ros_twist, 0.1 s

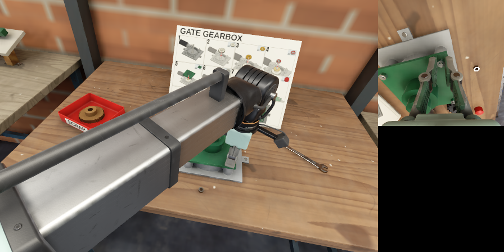R 755 -48 63, 0 0 -100, -95 -31 0, 12. Base. Camera 384 -172 512, 59 44 -68, 64 -76 6

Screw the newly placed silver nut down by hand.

twist: {linear: {x: 0.000, y: 0.000, z: 0.000}, angular: {x: 0.00, y: 0.00, z: -1.02}}
gripper: {position: 0.000}
cmd_vel: {linear: {x: 0.000, y: 0.000}, angular: {z: 0.00}}
